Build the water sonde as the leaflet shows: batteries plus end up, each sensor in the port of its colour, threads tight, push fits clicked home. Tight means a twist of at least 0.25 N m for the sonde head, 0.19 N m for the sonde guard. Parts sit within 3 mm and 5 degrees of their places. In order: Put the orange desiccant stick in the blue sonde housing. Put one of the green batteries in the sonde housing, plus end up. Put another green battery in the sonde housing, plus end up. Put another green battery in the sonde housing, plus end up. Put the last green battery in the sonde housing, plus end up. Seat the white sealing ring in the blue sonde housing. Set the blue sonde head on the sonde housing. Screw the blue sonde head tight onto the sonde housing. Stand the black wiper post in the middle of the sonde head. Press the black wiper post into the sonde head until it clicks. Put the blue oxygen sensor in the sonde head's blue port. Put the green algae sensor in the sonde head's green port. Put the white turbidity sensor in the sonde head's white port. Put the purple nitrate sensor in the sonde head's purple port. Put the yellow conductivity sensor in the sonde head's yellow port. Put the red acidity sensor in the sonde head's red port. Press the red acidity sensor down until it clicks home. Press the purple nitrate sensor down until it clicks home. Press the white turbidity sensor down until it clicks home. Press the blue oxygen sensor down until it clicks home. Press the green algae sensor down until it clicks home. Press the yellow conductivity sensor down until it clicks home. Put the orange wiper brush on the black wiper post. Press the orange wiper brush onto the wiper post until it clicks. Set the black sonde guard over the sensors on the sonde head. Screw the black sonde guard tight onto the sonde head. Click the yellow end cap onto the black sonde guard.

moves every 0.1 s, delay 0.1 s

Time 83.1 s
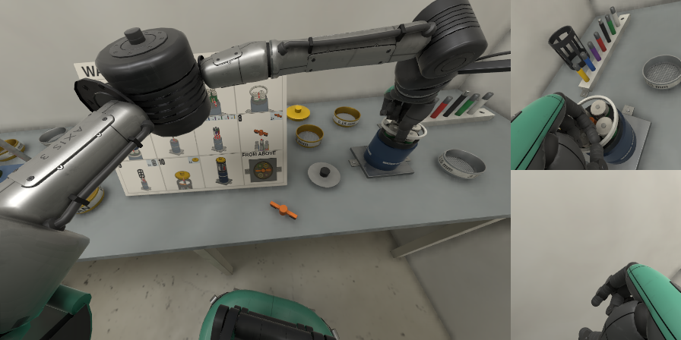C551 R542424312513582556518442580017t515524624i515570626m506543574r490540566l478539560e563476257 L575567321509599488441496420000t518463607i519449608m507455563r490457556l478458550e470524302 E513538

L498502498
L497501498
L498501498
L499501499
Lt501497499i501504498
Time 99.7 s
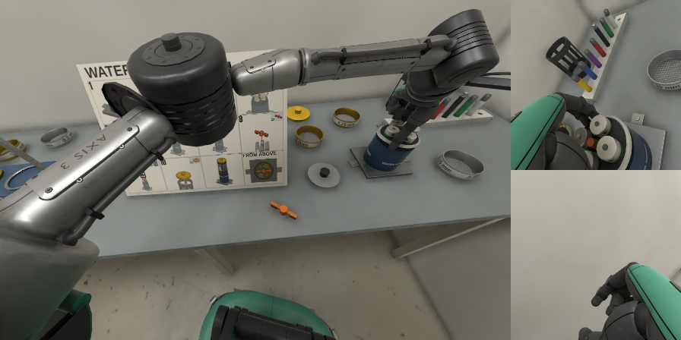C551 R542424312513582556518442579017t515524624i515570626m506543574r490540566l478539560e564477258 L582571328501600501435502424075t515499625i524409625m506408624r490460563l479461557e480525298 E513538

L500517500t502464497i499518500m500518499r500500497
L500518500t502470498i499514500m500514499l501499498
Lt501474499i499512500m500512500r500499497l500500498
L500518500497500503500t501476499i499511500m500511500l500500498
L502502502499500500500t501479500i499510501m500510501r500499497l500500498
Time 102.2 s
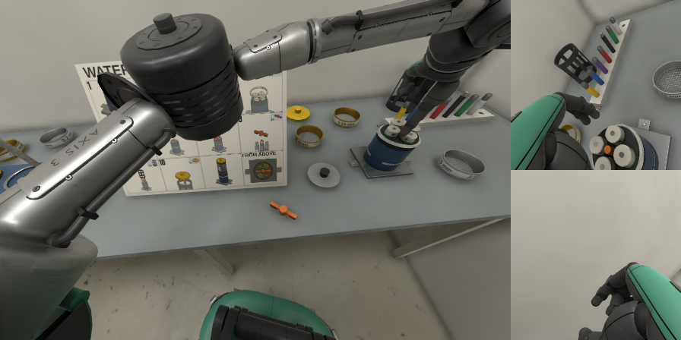C551 R542424313513582556518442580017t515524624i515570626m506543574r490540566l478539560e563477257 L581561328499600499435499424083t515502624i524404625m506405625r490460562l479461557e481521296 E513538

Lt500496500i500504500m500505500r500500504
L500503499t500494500i500506500
L500505499500501499500t500494500i500506500m500505500
L500507499t500489501i499505501m500504500l501500500
L499506500t500499500i500501500m500501500e498498501
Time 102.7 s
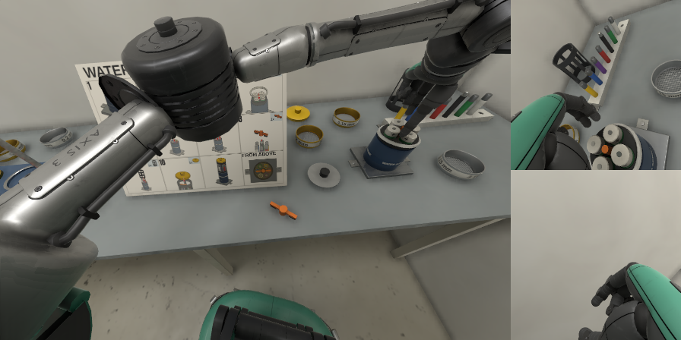C551 R542424312513582556518442580017t515524624i515570626m506543574r490540566l478539560e563477257 L582562328500600499435499424071t515496624i524410625m506410625r490460566l478461559e481521296 E513538

L499506500t500501500e499500501
L499505500501500500500e499501501
L500507498
L500505499
L500506499t500502500i500498500m500498500
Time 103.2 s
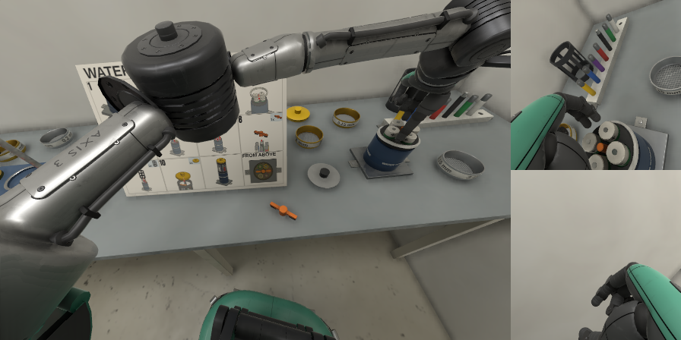C551 R542424313513582556518442580017t515524624i515570626m506543574r490540566l478539560e563477257 L581565327500600500435500424070t515495624i524411625m506411625r490460566l479461559e480522297 E513538

L500506500
L500506500
L500506500
L499506500
L499506500
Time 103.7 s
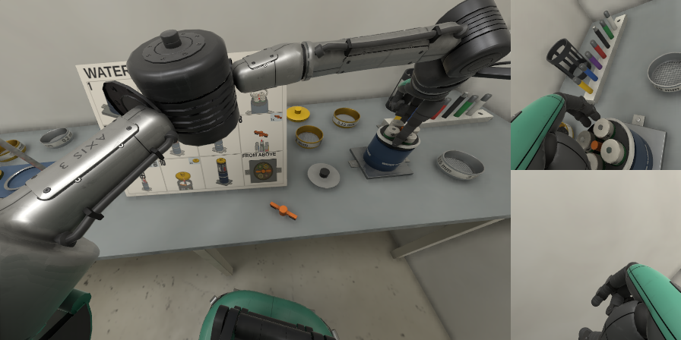C551 R542424313513582556518442580017t515524624i515570626m506543574r490540566l478539560e564477257 L581569327500600500435500424074t515498624i524409625m506409625r490460566l479461559e480524297 E513538

L500507500
L500508500m501501500
L500509500t500497500
L500507500i499502500m501503500
L500509500500500500500t500491501i499504501m500503501
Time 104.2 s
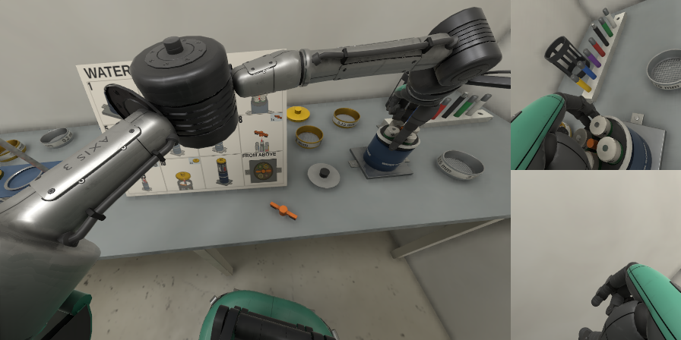C551 R542424313513582556518442580017t515524624i515570626m506543574r490540566l478539560e564477257 L581571328500600500435500424078t515501624i524408625m506407624r490460566l479461559e480525297 E513538

L500511500t501485501i499507501m500506501r500500497l500500498
L500513500t501484501i500508501
L500515500t501483501m500507501r500500497l500500497
L500517500r500500497
L500519500l501499498
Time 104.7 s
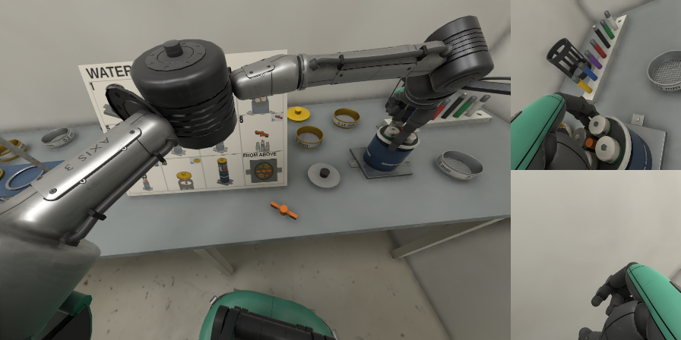C551 R542424313513582556518442579017t515524624i515570626m506543574r490540566l478539560e564477258 L582571328502600502435503424077t515500624i524409625m506408624r491460563l479460557e480526298 E513538

L500519500m500507501r500500497l501499498
L502502502500500500500
Li499508500r499500497l500500498
L502502503498500501500
Li499505500m500504500r500499498l500500498
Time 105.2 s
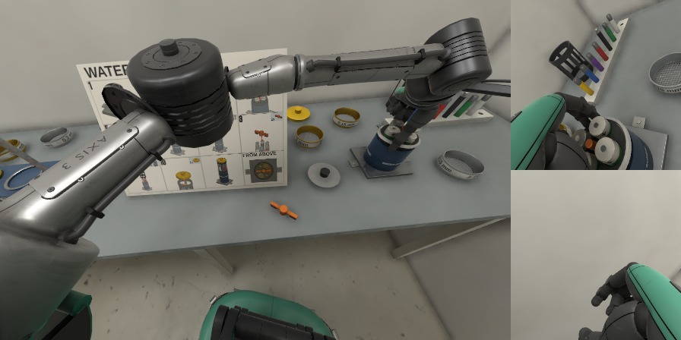C551 R542424313513582556519442580017t515524624i515570626m506543574r490540566l478539560e564477257 L582571328504600504435506424076t515502624i524412625m506410625r490460559l479460553e478526298 E513538

hold
hold
R501501502 L501506502497500503500t500485501i500504500m501503500l500499499
L501508502496499505500t500494501i500502500m500501500
L501506501496499504500t500501500i500499500m500500501l500500501
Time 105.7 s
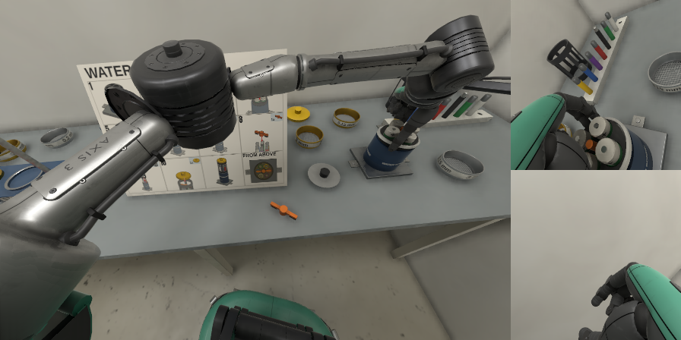C551 R542424313513582556518442579017t515524624i515570626m506543574r490540566l478539560e564477258 L582571328502600502435503424077t515502624i524411625m506410624r491459557l479459552e479526298 E513538

L501504501497499503500i500499500m500499501l500501501
L500503501t500501500i500498500m500498501
L500501501t500501500i500498500m500497500
L499490500t500501500i500499500m500498500
L499478499499501500500m500498500
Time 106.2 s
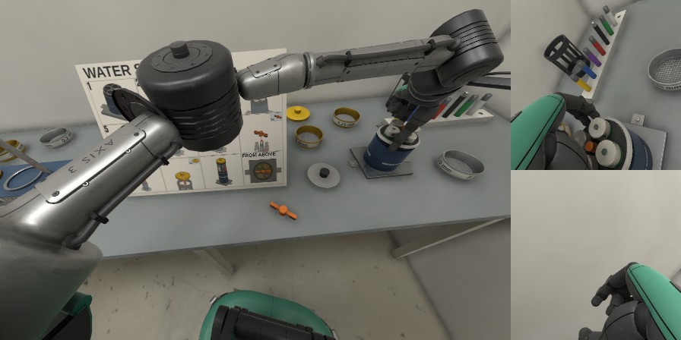C551 R542424313513582556519442580017t515524624i515570626m506543574r490540566l478539560e563477257 L582570328499600500436499423084t515506624i524407625m506407624r491459557l478460552e481525296 E513538

L499472499m500499500
L499476499t500498500i500497500m500498500r500501502l500500502
L500486500t500497501r500501506
L500494500t500497501l501501505
hold
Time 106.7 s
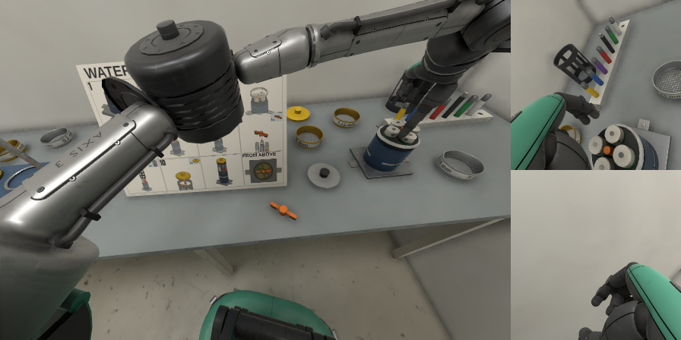C551 R542424313513582556518442580017t515524624i515570626m506543574r490540566l478539560e564477257 L582561328499600499435499424085t515504624i524405625m506404625r491460561l478460554e481522296 E513538

Lm501500501r500500502l501501504
L500501499t500498500i500504501m501504501r499500503
L500503499t500496499i500506500m500506500l500500502
L500505499t500497500m500505500
L500506500t500496500m500503500
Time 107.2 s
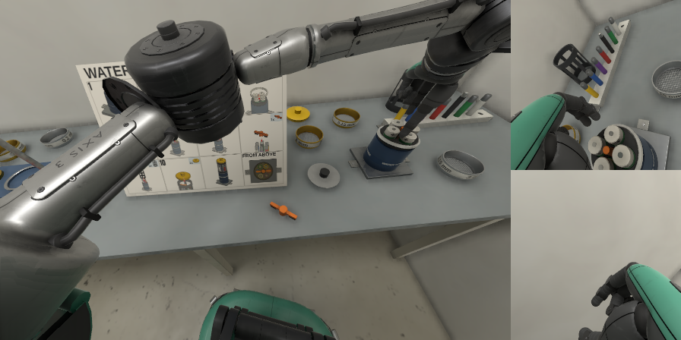C551 R542424313513582556518442580017t515524624i515570626m506543574r490540566l478539560e564477257 L582562328499600499435499424076t515500624i524410625m506409625r490460566l479461560e482522296 E513538

L499506500t500495500i500502500m500503500e499500501
L499506500t500485500i499507500m500507499r500499498l500500498e498499501
L499506499t500499500i500501500m500501500r501500500l500500499
L500506499i500498500m500498500r500500501l501500500
L500506499501499500500l500500501
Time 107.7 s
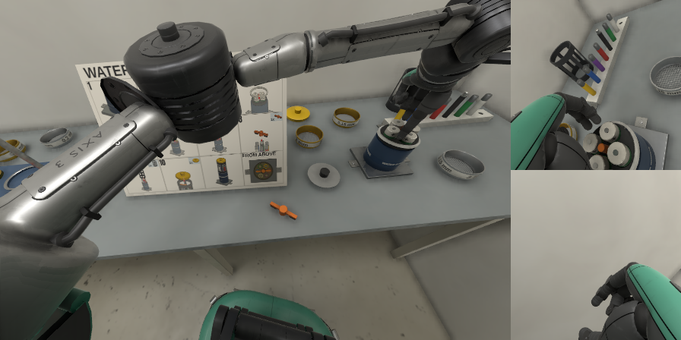C551 R542424313513582556518442580017t515524624i515570626m506543574r490540566l478539560e564477257 L581565328499600499435499424063t515492625i524414625m506414625r490460565l479461559e481522296 E513538

L500506499i500498500
L499506499t500502500i500497500m500497500
L499506500t500502500i500498500
L500506500
L500506500
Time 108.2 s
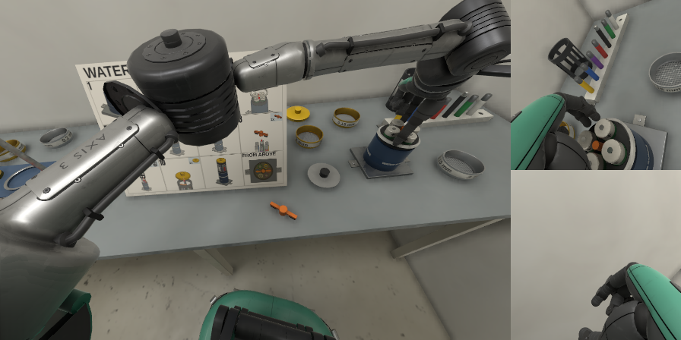C551 R542424313513582556518442580017t515524624i515570626m506543574r490540566l478539560e563477257 L581568327499600500436500424073t515497625i524409625m506409625r490460566l478461560e481523297 E513538

L500506500
L500507500
L500508500
L500508500t501496500m500502500
L500507500
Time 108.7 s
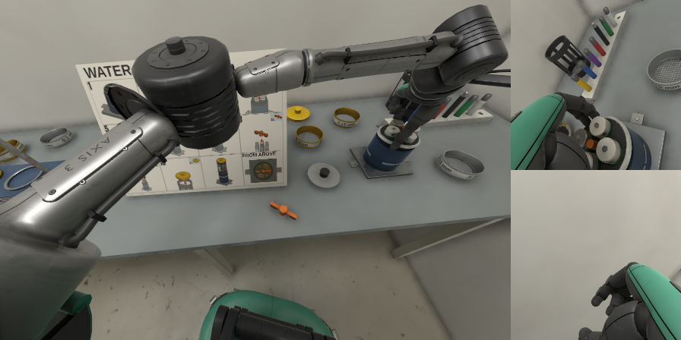C551 R542424313513582556518442580017t515524624i515570626m506543574r490540566l478539560e564477257 L582570327500600500436500424078t515501624i524408625m506407625r490460566l478461560e481525297 E513538

L499509500t500491501i500505501m500504501r500500499l501500499
L500511500t500484501i499508501m500507501r500500497l501500497
L500513501t500482501i499509501m500508501
L500515501t501483501r500500497l501500497
L499517501r500500497l501499497
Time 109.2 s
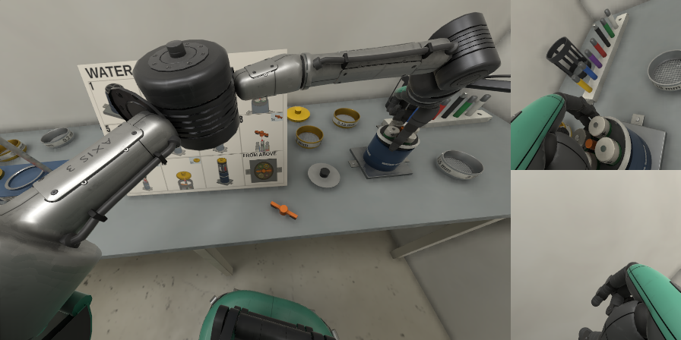C551 R542424313513582556518442579017t515524624i515570626m506543574r490540566l478539560e564477258 L582571328501600502436502424077t515500624i524410625m506408624r490460563l479461557e481526298 E513538

L499519501
L499521501r500500497l500500498
L502502502500500500500r500499497l500500498
hold
R503501504 Lm500507500r500499498l500499498
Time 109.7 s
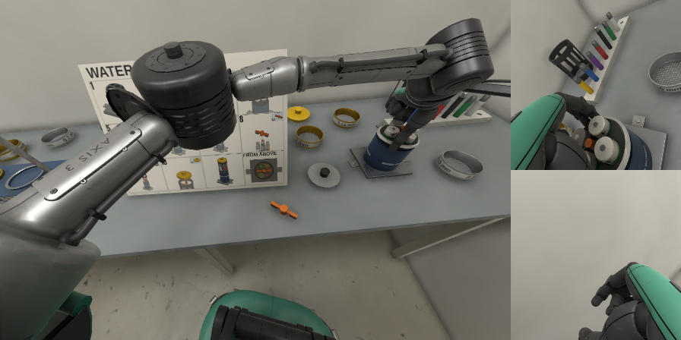C551 R542424313513582556518442580017t515524624i515570626m506543574r490540566l478539560e564477258 L582571328504600504436506424076t515501624i523410626m506409625r490460559l479460553e479526298 E513538

hold
hold
Li500504500m500504500r500499499l500499499
Lt501482501
L501505502497500502500t500491501i500502500m500502500
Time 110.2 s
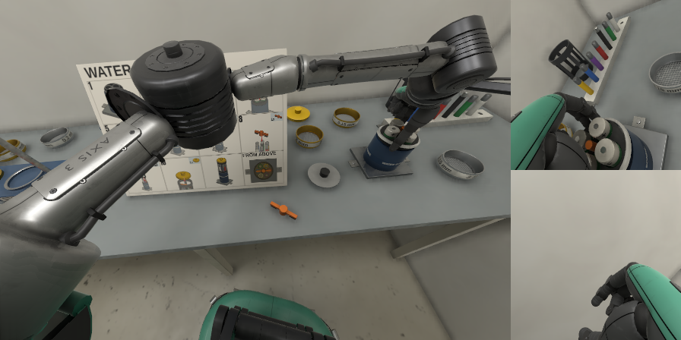C551 R542424313513582556518442580017t515524624i515570626m506543574r490540566l478539560e564477257 L582571328503600504436505424076t515502624i523412626m506410625r490458557l478459551e479526298 E513538

L501508502495500504500t500501500i500500501m500500501r500501501l500501501
L501507502495500504500i500499500m500499500
L500504501t500501500i500498500m500497500
Lt500501500i500499500
L500500500m500499500
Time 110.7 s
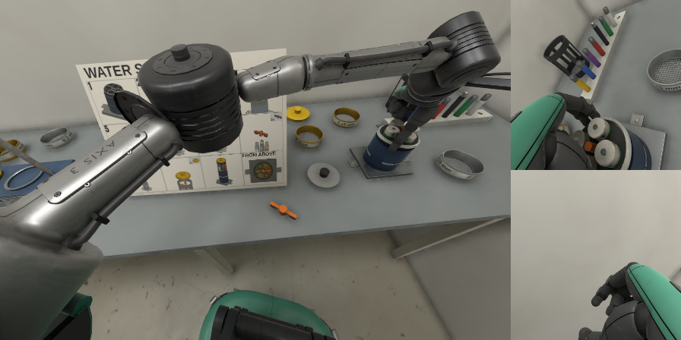C551 R542424313513582556519442580017t515524624i515570626m506543574r490540566l478539560e563477257 L582572328500600499435499424083t515506624i524408626m506407624r490459558l478459552e481526297 E513538

L499491499m500499501
L499480499
L499474500
L499475500t500497501i500498500m500498500r500500502l501501502
L499482500i500497500l501501504
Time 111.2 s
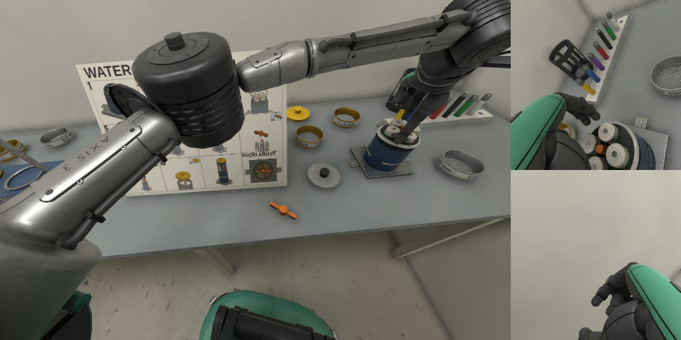C551 R542424313513582556518442580017t515524624i515570626m506543574r490540566l478539560e563477257 L582564328500600499436499424084t515506624i524408626m506406625r490459558l478460552e482524296 E513538

L500491500t500497500r500499504l500501503
Lr500500504l500500502
R500500500 Lt500499500i500499499r500500504l500500502
Lt500499500i500498499m500501500r500501504l501500504
L499501499t500494500i500503499m500505500
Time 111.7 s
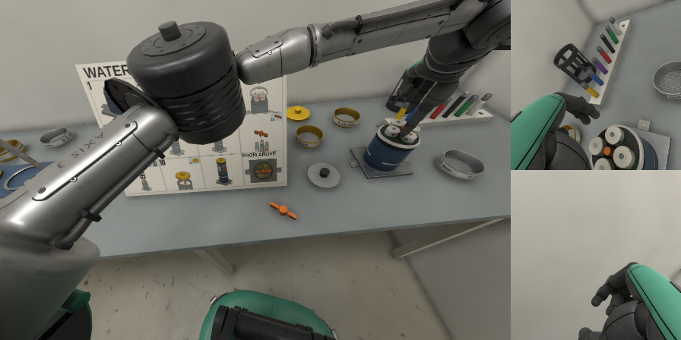C551 R542424313513582556518442580017t515524624i515570626m506543574r490540566l478539560e563477257 L582561328499600499435499424083t515502624i524404625m506404625r490460565l478461558e482522296 E513538

L499504499i500506500
L499506499t500498500i500502500m500501500
L500506499t500488501i500507501m500506500r500500499l500500499e499498500
L500506499t500499500i500502500m500502500r499500500l500501500e498498500
L500505499501501500500t500490500i500506500m500505500r500500499l500500499e498501501
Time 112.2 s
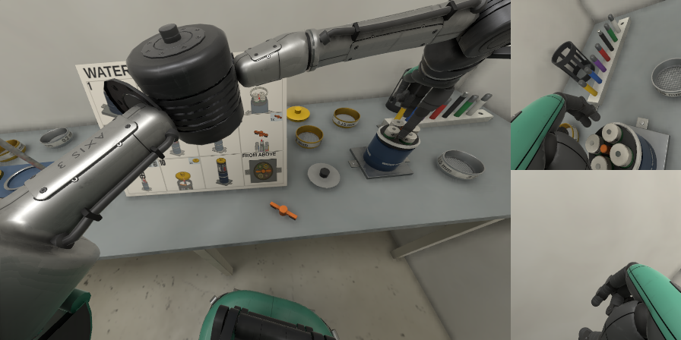C551 R542425313513582556518442580017t515524624i515570626m506543574r490540566l478539560e564477257 L582563328499600499435499424066t515492625i524411626m506411625r490460566l479461559e481523296 E513538

L499506499t500504499i500499500m500499500r500500501l500500501
L499506499i500498500
L499506499t500506500
L499506499t500502500i500499500m501500500
L500506500t500503500i500498500m500498500
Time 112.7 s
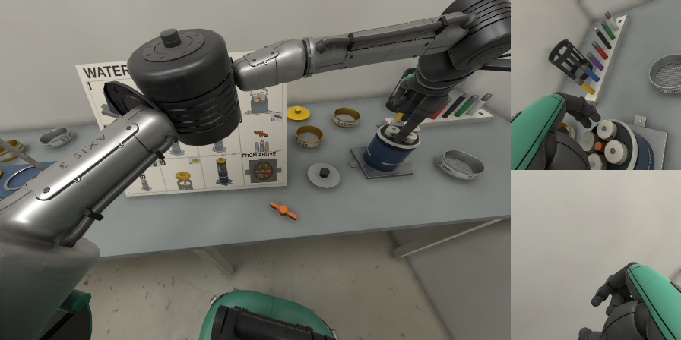C551 R542424313513582556518442580017t515524624i515570626m506543574r490540566l478539560e564477257 L581566327499600499435499424070t515495624i524411625m506411625r490460566l479461560e481523297 E513538

L500506500t500502500m500498500
L500506500
L500505500
L500506500
L500508500
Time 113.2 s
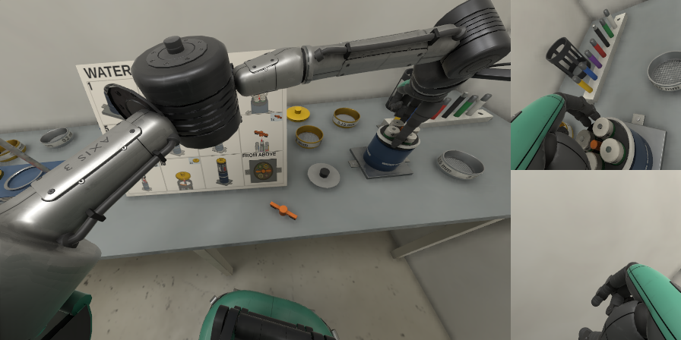C551 R542424313513582556518442580017t515524624i515570626m506543574r490540566l478539560e564477257 L581569328499600500435499424075t515499624i524409625m506408625r490460566l479461560e481525297 E513538

L500509500
L499508500t500496500m500502500
L499508500t500495501
L499510500500500500500i499502500m500503501
L500512500t500494501
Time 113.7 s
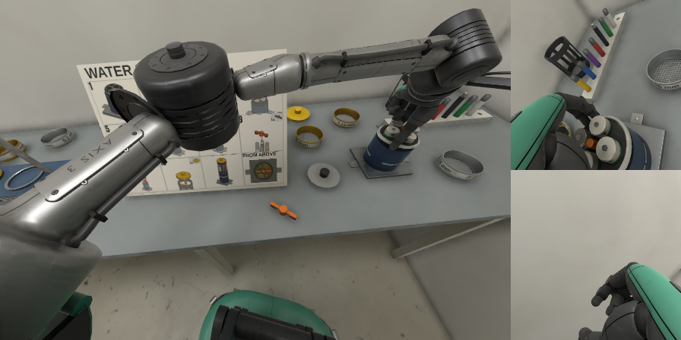C551 R542424313513582556518442579017t515524624i515570626m506543574r490540566l478539560e564477258 L582571328500600501435501424078t515501624i524408625m506407624r490460566l479461560e480526298 E513538

L500514500
L499516501t501486501i500507501m500506501r500499498l500500498
L499518501t501477500i500511501m500510500r500500497l501500497
L499519500t501478500r500500497
L499519500t501483501i499508501m500507502r500500497l501500497
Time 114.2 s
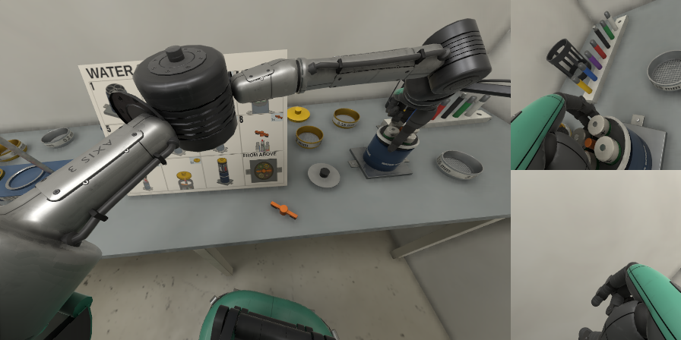C551 R542424313513581556518442579017t515524624i515570626m506543574r490540566l478539560e564477258 L582572328503600503435504424077t515500624i524408625m506408623r490460564l479461558e480527299 E513538

L502502503499500500500m500507502r500500497
L502502503499500501500r500500497l500500498
Lr500500497l500500498
Lt500480500l500499498
R501500501 Lt501479500i500507500m501506500r500499498l500499498
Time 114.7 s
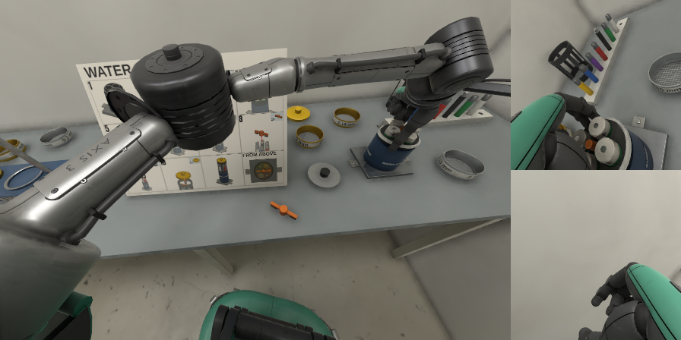C551 R542424313513582556518442580017t515524624i515570626m506543574r490540566l478539560e564477258 L582571328504600504435506425076t515502624i523411626m506410625r490460560l479461554e479527299 E513538

hold
L501505502498500502500t500486501i500505500m500505500
L501507502496499504500t500497500i500501500m500501500r500501500
L501508502494499505500t500501500i500499500m500499500r500501501l500500501
L501506501495499504500i500498500m500497501
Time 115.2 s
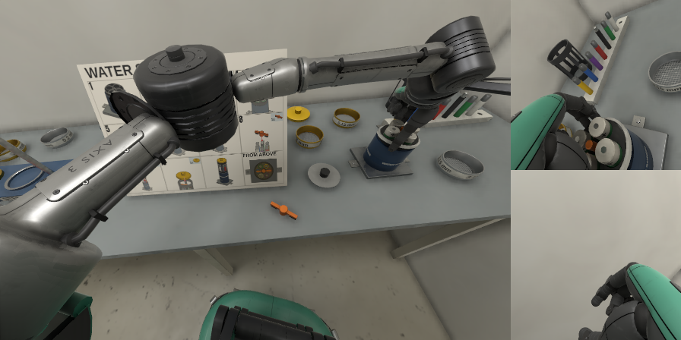C551 R542424313513582556518442579017t515524624i515570626m506543574r490540566l478539560e564477258 L582571328502600503435503424078t515503624i524410625m506411624r491460558l479460553e480527298 E513538

L500504501t500500501i499498501m500496502
Lt500500501
L499500501i500499500m500496501
L500487499m499499500
L499475499
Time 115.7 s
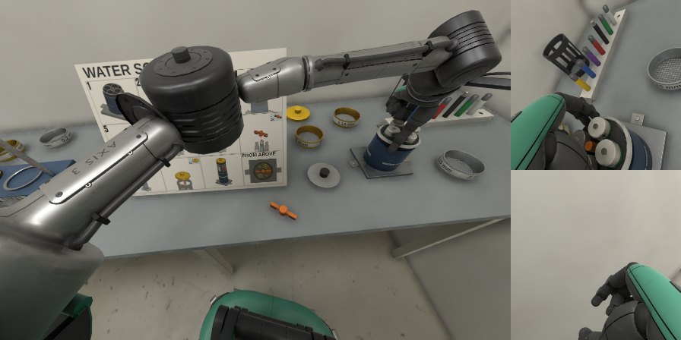C551 R542424313513582556519442580017t515524624i515570626m506543574r490540566l478539560e563477257 L582570328499600499436499424085t515506624i524407626m506406625r491460559l478460554e481526296 E513538

L500472499
L499478500t500498500i500498500m501498500r500500502l500500502
L500488500t500497500
L500496500i500498500r500500502
Lr500500502l500500502
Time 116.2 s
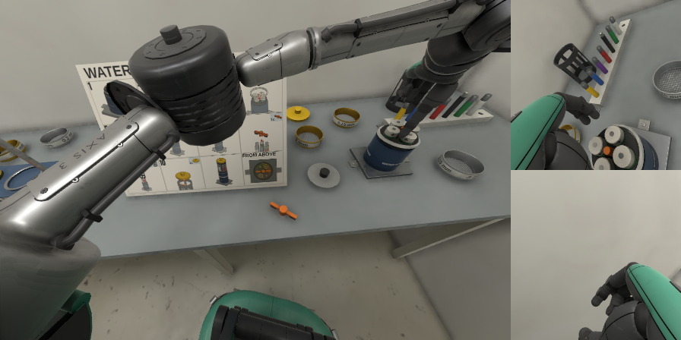C551 R542424313513582556518442580017t515524624i515570626m506543574r490540566l478539560e564477257 L582561328499600499435499424083t515503625i524405626m506404625r491460561l478460555e482523296 E513538

hold
L500502500t500504500i500495500m500495501r500500502l500500502
L504509501t500505500r500500502l500500502
L507515501m500497500r499500503l501501502e506504496
L508516501501500499500l501501502
L506512500
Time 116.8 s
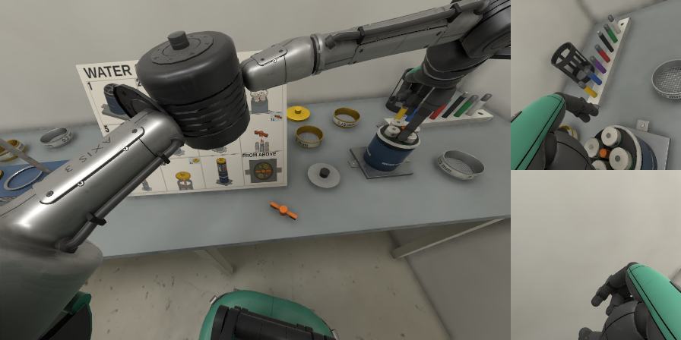C551 R542424313513582556518442580017t515524624i515570626m506543574r490540566l478539560e564477257 L583564328499600499436498424092t515507625i524400626m506400626r490460565l478460559e484524295 E513538

L503507500
hold
hold
hold
L500501500
L500504500
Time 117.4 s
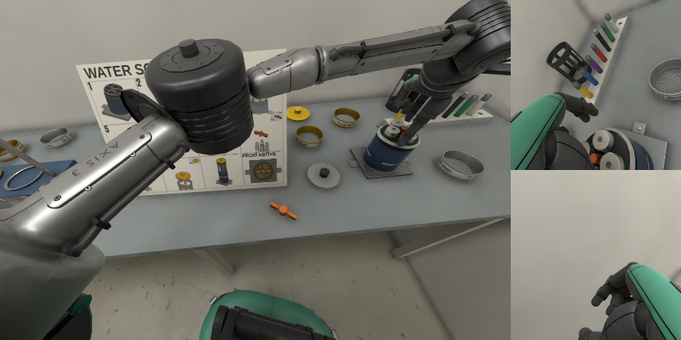C551 R542425313513582556518442580017t515524624i515570626m506543574r490540566l478539560e564477257 L585568329500600500436500424093t515507624i524400626m506400625r490460566l479461560e485525294 E513538

L500506500
L500508500t500499500
L500507500t500498500
L500507500
L500506501501499500500t500497500
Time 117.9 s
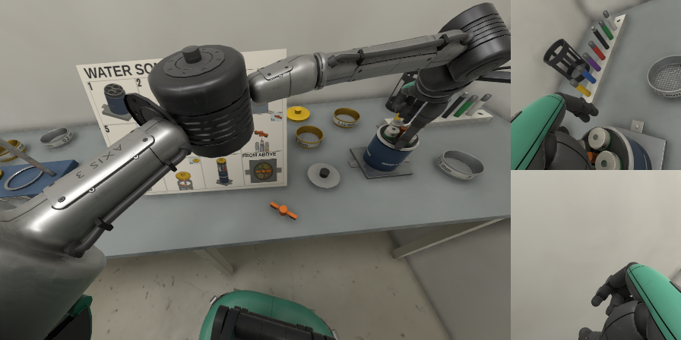C551 R542425313513582556518442580017t515524624i515570626m506543574r490540566l478539560e564477258 L585570329500600499436499424094t515509624i524400626m506400625r490460566l479461560e485526295 E513538

L500506501501500500500t500496501
L500506500
L500507500t501495502
L500508501t501493502
L500506501t501492502
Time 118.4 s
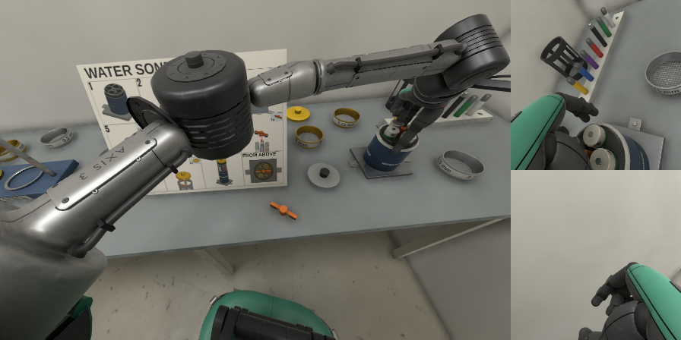C551 R542425313513582556518442580017t515524624i515570626m506543574r490540566l478539560e564477258 L585573328499600500435499424096t515511623i524400626m506400625r490460566l479461560e485527295 E513538

L500506501t500490502
L500507501t500490502
L500508501t500489502r500499500
L500509501
L500510501t500488503
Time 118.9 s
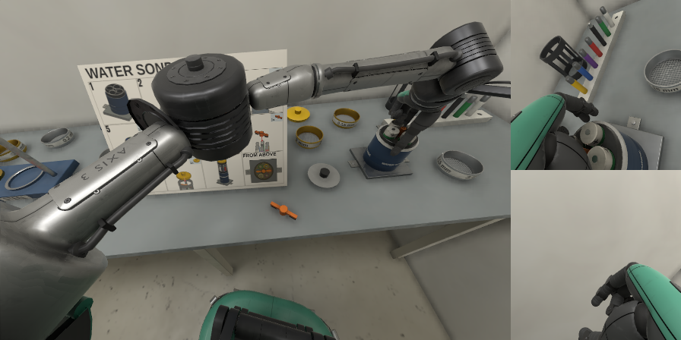C551 R542425313513582556518442579017t515524624i515570626m506543574r490540566l478539560e564477258 L585574328500600501435500424095t515510623i524400626m506400625r490460565l479461560e485528295 E513538

L500511501
L500511500t500488503r501500502
L499511500t500487503r501501502
Lt500487503
L500512500t500487503
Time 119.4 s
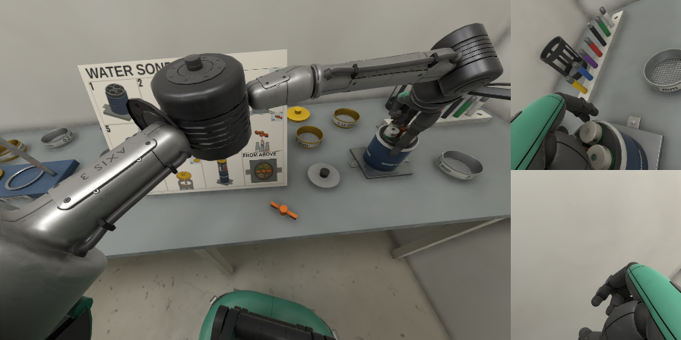C551 R542425313513582556518442579017t515524624i515570626m506543574r490540566l478539560e564477258 L585574328499600501435501424094t515508624i524400626m506400625r490459566l479461560e484528296 E513538

L500512500t500487502
Lt500486502r500502501
L500511500
Lr499502501
L500512500
